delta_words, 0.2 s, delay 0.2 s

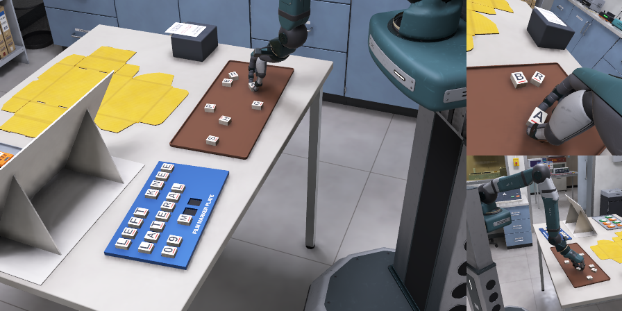R 17 914 1548, -27 96 -9, -32 0 95, 13, tips 16 26 125, 15 67 126, 6 43 74. Base. Camera 937, -3 61 80, 100 5 0

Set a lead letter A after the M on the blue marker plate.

R up 22 near 2 tipaway 0 close 13t501513496i502487496m500500497 B500500500
